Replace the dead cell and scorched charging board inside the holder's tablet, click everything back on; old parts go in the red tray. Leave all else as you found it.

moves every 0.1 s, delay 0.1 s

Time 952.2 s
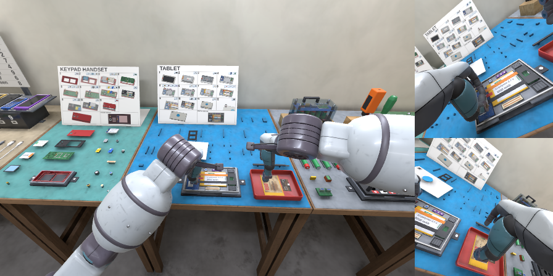C537 R550615364501600505513495599049t522511653i522605654m509554593e649554280 L491632367500600505496505400000t524452633i528436635m509444579e413638276

L500498501
L500500500
hold
Lt501497499i501503499m500499498
Lt500499499i500500499m500500501
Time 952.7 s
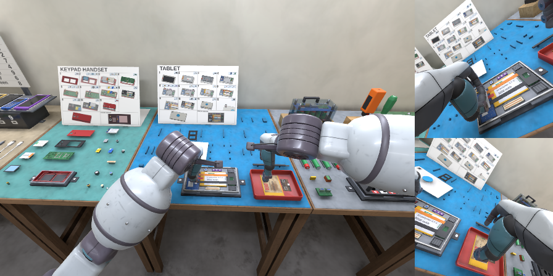C537 R550615364501600505513495599049t521511653i522605654m509554593e649554280 L491630367500600505496505400000t524452633i528436635m509444579e414637277

L499498506t500500499i500499500m500501502
L498494517500499500500t500504500i499494500m500501507
L496493531500498500500t500507500i499490500m500500507e504488519
L495496545500498500500t500508501i499489500m500500507e506484524
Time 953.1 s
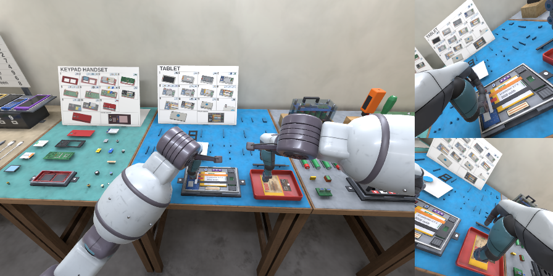C537 R550615364501600505513495599049t522511653i522605654m509554593e649554280 L491629372500600504497504400000t524454632i528433635m509445583e414636279

L494499553501498500500m499500508
L493500556501497500500t500502500i499497500
L493500556501497500500m500501505
L494499556501498500500m500500502
